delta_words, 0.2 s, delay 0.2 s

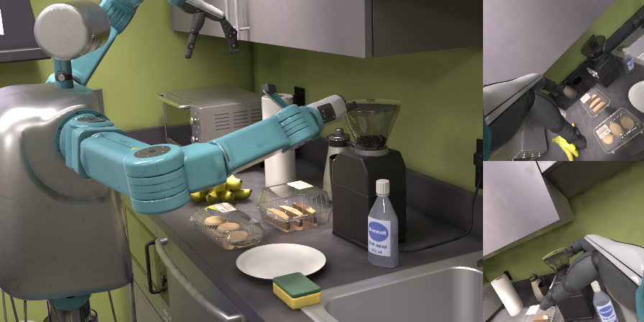R 143 280 1406, -11 30 95, 95 -26 19, 96, tips 15 -12 123, 21 106 124, 4 106 125. L -81 166 1670, 0 100 0, -92 0 -40, 96, tips 15 12 123, 21 -106 124, 4 -106 125. Camera 632, -1 26 97, 100 5 0

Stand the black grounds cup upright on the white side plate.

R right 4 down 7 away 8 tipaway 4 cw 2 tipleft 2t500500500i500500500 L right 0
